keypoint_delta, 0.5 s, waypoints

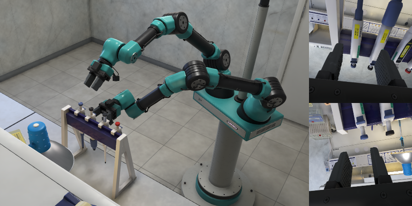R -239 733 1171, -47 62 -63, 80 0 -60, 34. L -220 914 1185, -58 0 -82, 82 0 -58, 56. Camera 1118, 2 57 82, 100 -4 0

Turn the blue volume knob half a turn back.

R452526465526503475537502492 L438504423488499509514499490
